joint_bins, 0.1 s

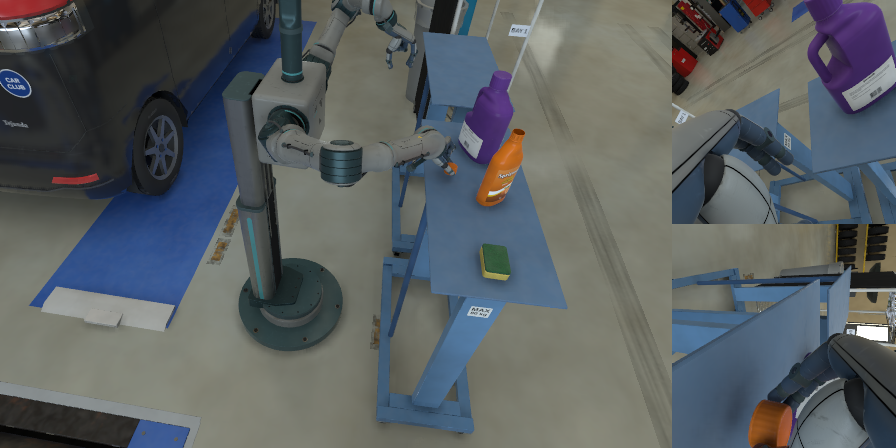R joints 120 44 57 110 106 25 105, 569 -14 1043, 68 12 -72, -24 97 -7, 33, tips 16 15 122, 24 62 123, 7 62 123, -8 28 64, -17 31 56. L joints 162 62 72 128 -22 -138 140, 358 199 1259, 0 1 -100, -87 -50 0, 51, tips 15 -15 122, 24 -81 123, 6 -81 123, -8 -31 78, -18 -32 70. Torso joints 833. Camera 373 -1104 1845, -10 68 -73, 98 19 4

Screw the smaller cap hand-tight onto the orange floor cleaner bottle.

126 128 129 129 128 124 129 49 128 128 128 128 128 128 128 128 128 128 128 128 128 128 128 128 128 128 128 128 128 128 141 128 128 128 128 128 128 128 128 128 128 128 128 128 128 128 128
